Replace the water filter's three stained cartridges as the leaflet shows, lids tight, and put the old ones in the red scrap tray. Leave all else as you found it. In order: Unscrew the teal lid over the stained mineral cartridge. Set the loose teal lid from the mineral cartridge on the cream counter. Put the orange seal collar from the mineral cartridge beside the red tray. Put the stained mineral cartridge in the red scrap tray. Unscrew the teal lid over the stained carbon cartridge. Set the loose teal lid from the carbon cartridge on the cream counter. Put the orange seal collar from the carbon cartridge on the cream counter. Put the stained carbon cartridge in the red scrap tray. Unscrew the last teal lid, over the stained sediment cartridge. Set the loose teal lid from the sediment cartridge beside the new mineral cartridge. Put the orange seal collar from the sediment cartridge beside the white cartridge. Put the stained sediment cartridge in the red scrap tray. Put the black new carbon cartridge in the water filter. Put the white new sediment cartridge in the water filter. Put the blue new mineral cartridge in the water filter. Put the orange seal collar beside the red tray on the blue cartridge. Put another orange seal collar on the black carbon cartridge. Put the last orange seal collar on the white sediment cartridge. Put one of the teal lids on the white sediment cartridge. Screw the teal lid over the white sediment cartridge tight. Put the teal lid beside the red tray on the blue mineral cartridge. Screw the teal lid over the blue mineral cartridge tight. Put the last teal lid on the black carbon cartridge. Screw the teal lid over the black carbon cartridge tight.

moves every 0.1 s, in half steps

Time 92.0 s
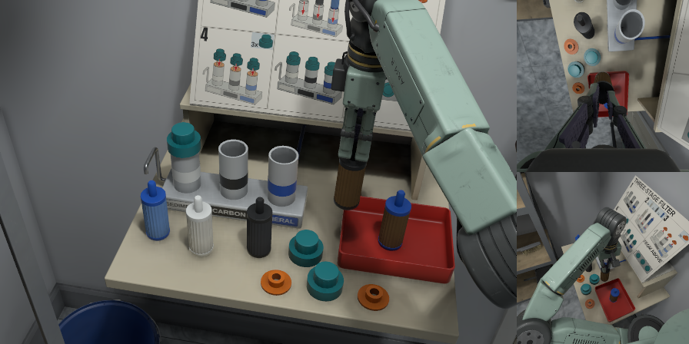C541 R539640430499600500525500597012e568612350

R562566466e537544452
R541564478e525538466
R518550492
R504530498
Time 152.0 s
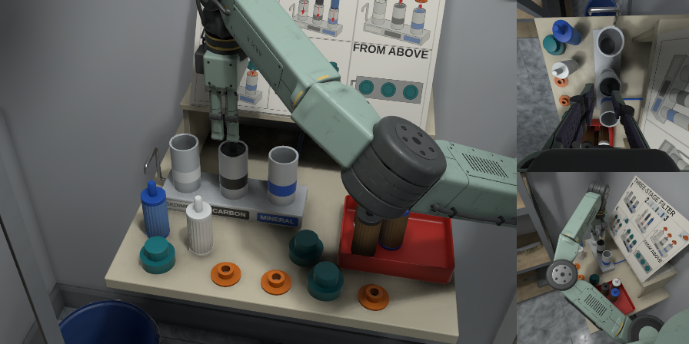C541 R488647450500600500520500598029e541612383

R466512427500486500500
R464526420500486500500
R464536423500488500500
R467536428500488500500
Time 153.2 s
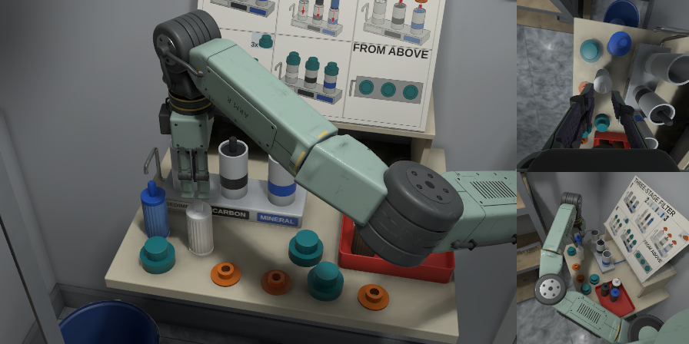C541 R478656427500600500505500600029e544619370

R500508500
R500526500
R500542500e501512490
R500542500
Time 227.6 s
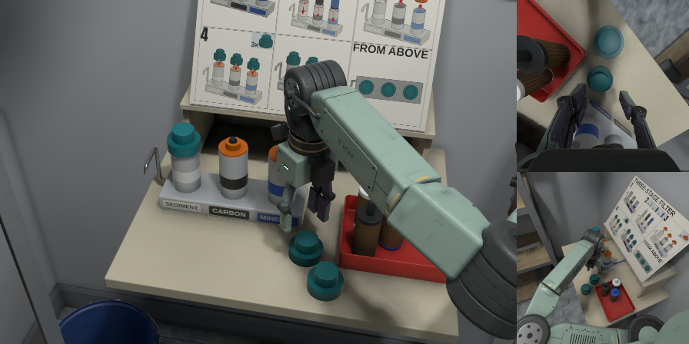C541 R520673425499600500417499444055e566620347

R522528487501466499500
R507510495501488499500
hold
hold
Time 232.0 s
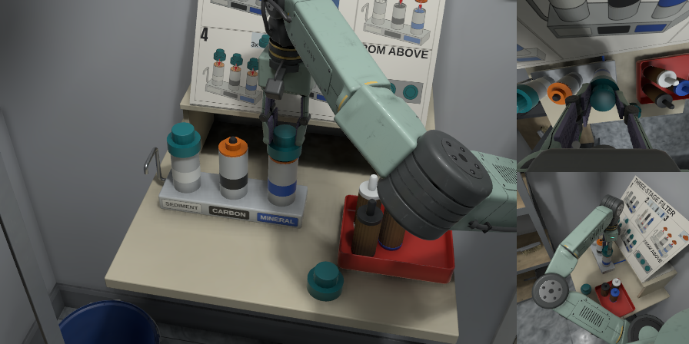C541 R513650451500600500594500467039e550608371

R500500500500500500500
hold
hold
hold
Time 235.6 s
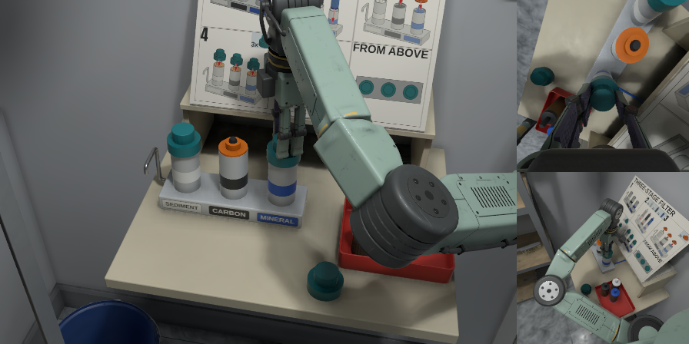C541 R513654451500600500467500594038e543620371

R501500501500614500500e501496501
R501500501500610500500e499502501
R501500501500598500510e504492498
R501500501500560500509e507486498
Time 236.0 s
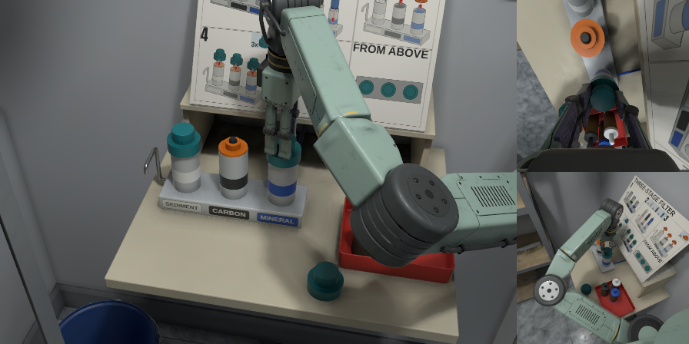C541 R513654451500600500548500588040e543620371

R503500500500522500500
R501496499500498500500
R500492497500482500500
R499494499500450500500
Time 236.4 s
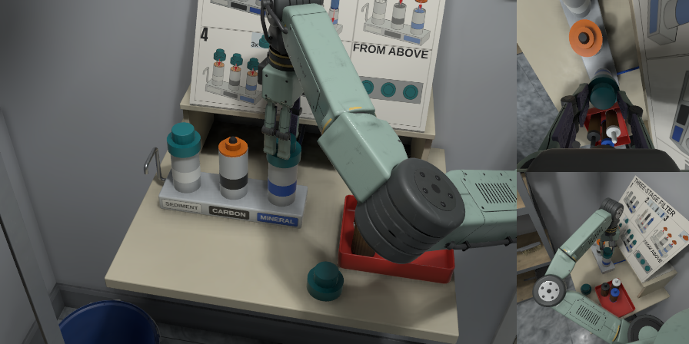C541 R513653451500600500544500590047e545618370

R500498500500420500500
R500500500500398500500
R500500500500390500500e515474498
R500500500500386500500e503496500
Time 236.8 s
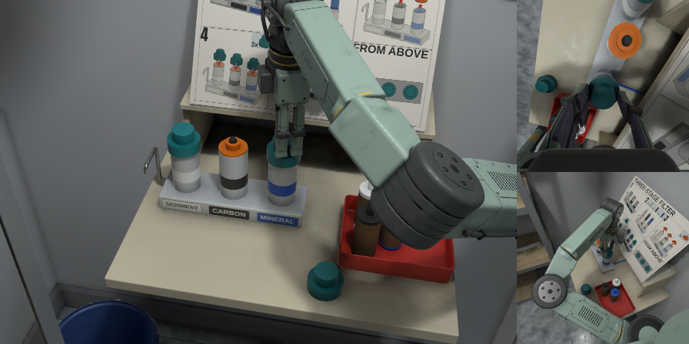C541 R513653451500600500471500596047e548612370

R500500500500386500500e500500500
R500500500500386500500e497506500
R500500500500388500500e500500500
R500502500500388500500e500500500
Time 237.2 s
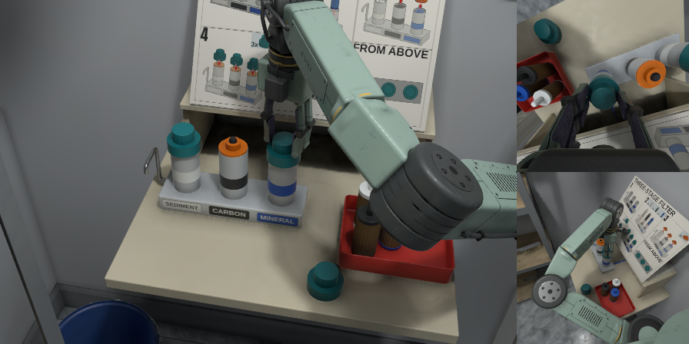C541 R513653451500600500410500543047e548612370

R500500500500388500500e499502499
R500500500500386500500e501498499
R500500500500386500500e499504499
R500500500500388500500e500500500
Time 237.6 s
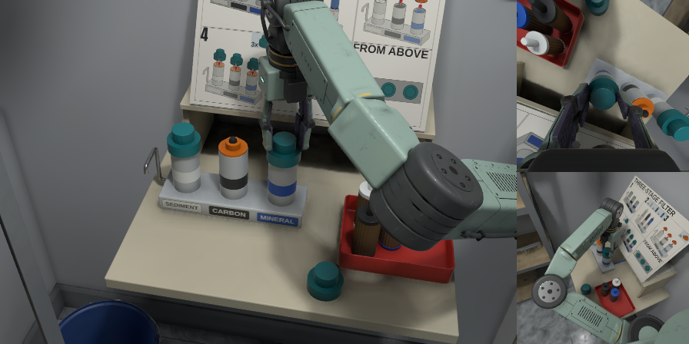C541 R513653451500600500407500462047e548612370

R500500500500388500500e500500500
R500500500500388500500e500502500
R500500500500386500500e503498500
R500500500500388500500e499502501
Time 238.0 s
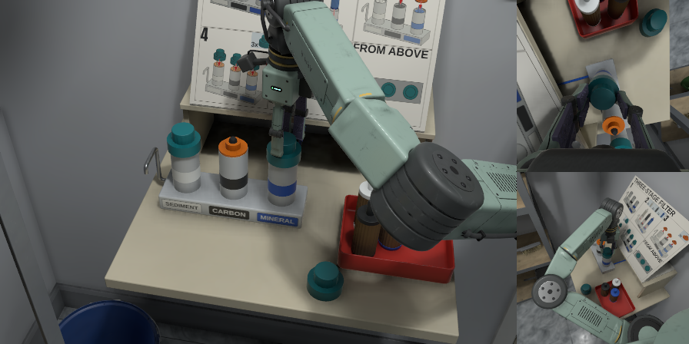C541 R513653451500600500465500406047e548612370

R500500500500386500500e500498500
R500500500500386500500e500500500
R501500499500386500500e499500501
R500502500500388500500e500498500
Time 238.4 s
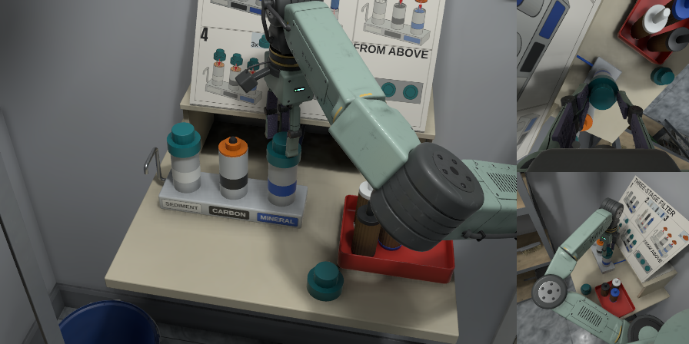C541 R513653451500600500545500411047e548612370

R500502500500388500500e497504500
R500502500500394500500e503496500
R500502500500406500460e506490500
R500502500500440500460
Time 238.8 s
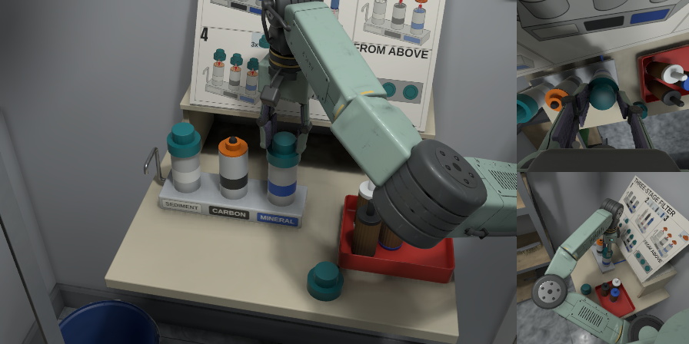C541 R513653451500600500591500458047e549611370

R500502500500480500460
R500500500500498500460
R500500500500500500490
R500500500500500500490
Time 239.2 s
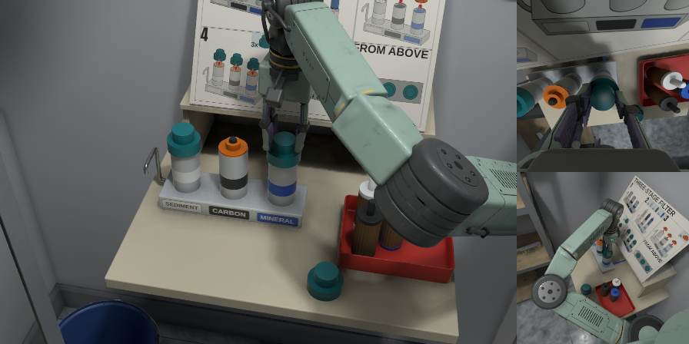C541 R513653451500600500594500467038e549610370

R500500500500500500490
hold
hold
hold
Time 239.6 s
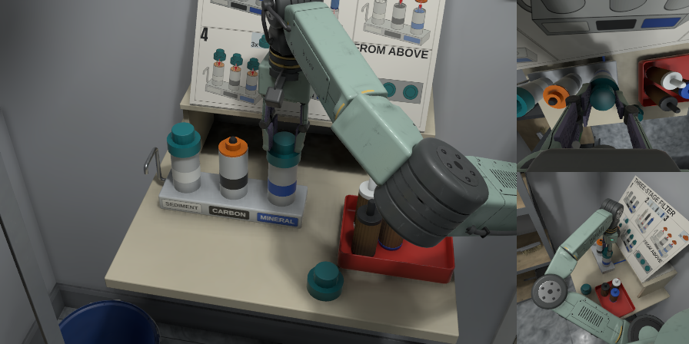C541 R513653451500600500594500467038e549610370

R500500500500542500500
R500500500500584500500e476542500
R500500500500606500500
R500500500500612500500
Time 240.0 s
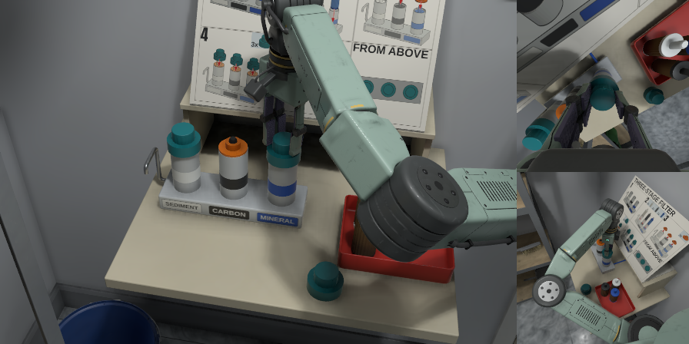C541 R513653451500600500568500426038e545617370

R500500500500614500500e489520504
R500500500500614500500
R501500499500614500500e499502501
R500500500499616499500e501494501
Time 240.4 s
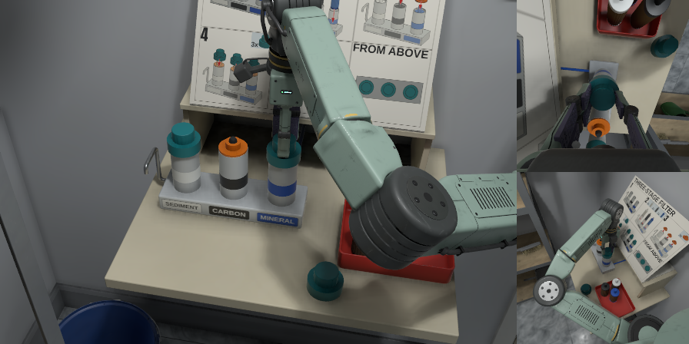C541 R513654451500600500481500402038e543621371

R501500499499614499500e503492500
R501500499500614500500e497506500
R501500499500612500500e499502501
R501500499499616499500e501494501
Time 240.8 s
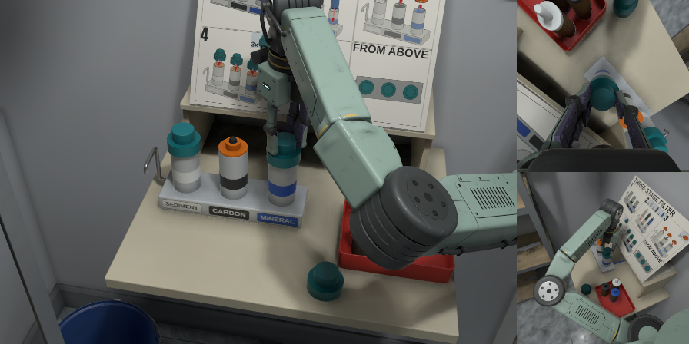C541 R513654451500600501420500440038e543621370

R501500499499614499500e500496503
R501500499500616500500e499502501
R501500499500616500500e497504503
R501500499499614501500e503494500
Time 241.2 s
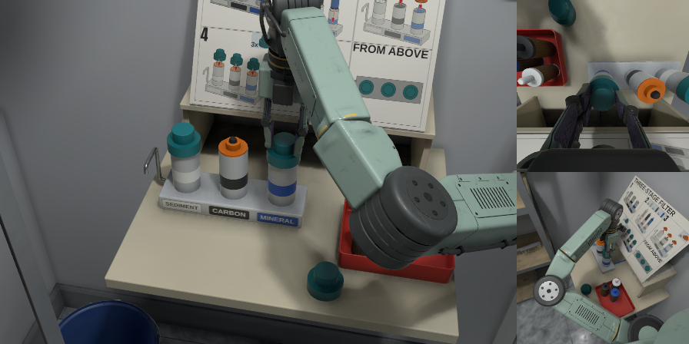C541 R513654451500600501404500529038e543621371

R501500499499614501500e499502501
R501500499499614501500e500498500
R501500499500614500500e500500500
R501500499500614500500e503496500
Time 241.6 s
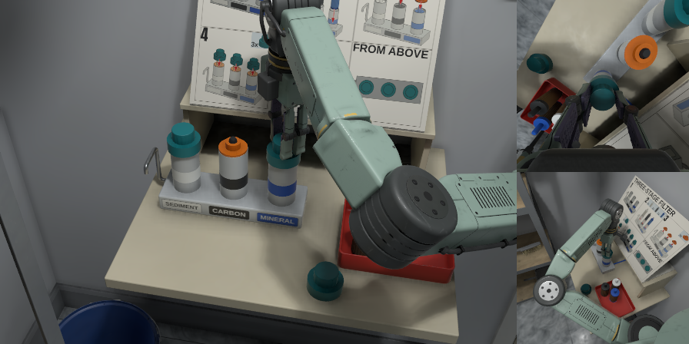C541 R513654451500600500457500590038e543621371

R501500499500616500500e499504501
R501500499500616500500e500500500
R501500499500610500500e504492498
R501500499500596500510e504492498
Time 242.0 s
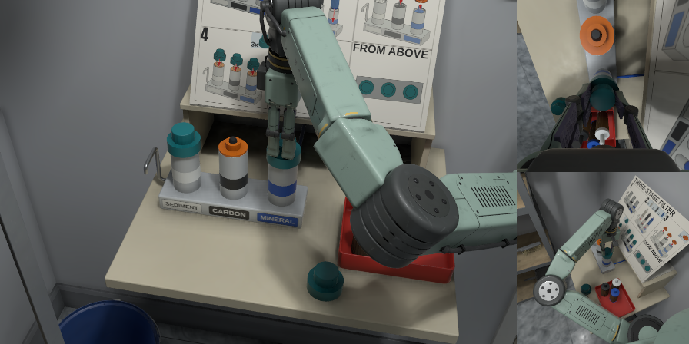C541 R513654451500600500537500593038e543620371

R501500499500560500509
R501498499500522500500
R500498500500498500500
R500496500500482500500
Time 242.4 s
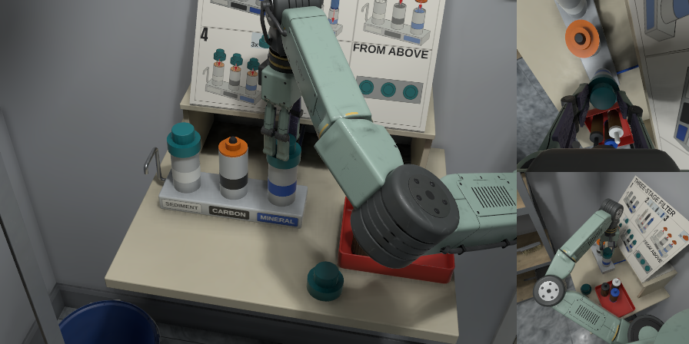C541 R513654451500600500550500587047e543620371

R500496500500450500500
R500498500500418500500
R500500500500398500500e527454497
R499500499500392500500e518468497
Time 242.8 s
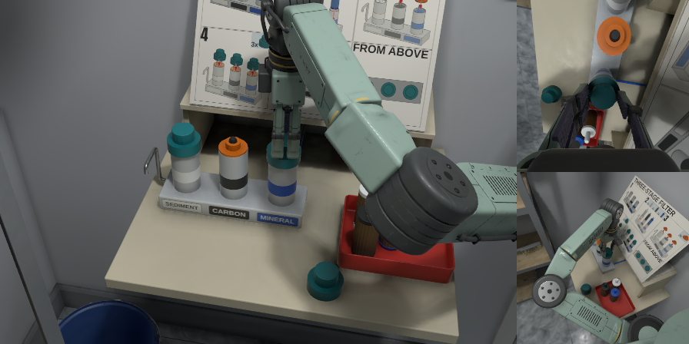C541 R513653451500600500492500600047e547614370

R500500500500388500500e510484498
R500500500500384500500e500502500
R500500500500386500500e500500500
R500500500500388500500e500500500
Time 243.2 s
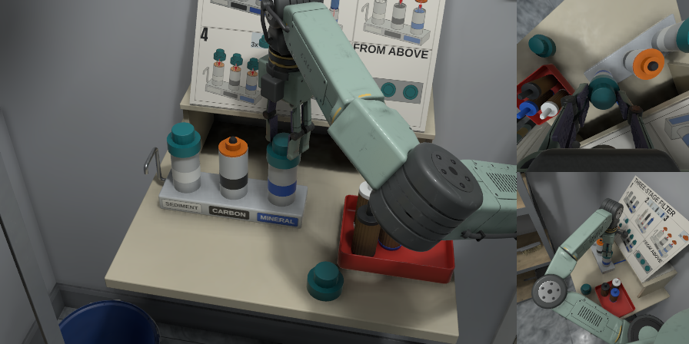C541 R513653451500600500421500561047e548612370

R500500500500388500500e499502499
R500500500500386500500e501500499
R500500500500388500500e500502500
R500500500500386500500e500498503
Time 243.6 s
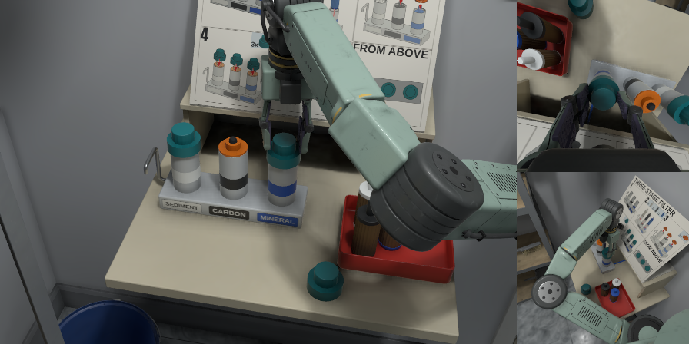C541 R513653451500600500401500484047e548612370

R500500500500386500500e500500500
R500500500500386500500e499502499
R500500500500386500500e501498499
R500500500500384500500e499502501
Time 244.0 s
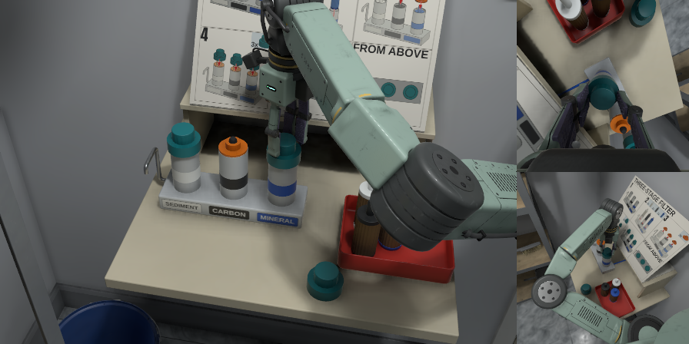C541 R513653451500600500446500416047e548612370

R500500500500386500500e500500500
R500500500500388500500e500500500
R500500500500386500500e499500501
R500500500500386500500e501498501
